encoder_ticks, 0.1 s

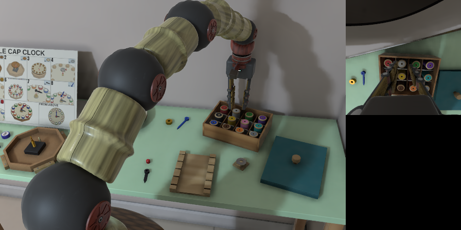R joints 9 62 15 42 0 61 -5, 831 -126 91, -1 0 -100, -7 -100 0, 34. Torso joints 277. Base. Camera -217 -280 843, 74 29 -61, 33 -94 -5
2151,2754,2221,2528,2049,2737,1991,34,277,0,0,2048

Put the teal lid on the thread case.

2173,2703,2245,2576,2048,2718,1907,40,277,0,0,2048
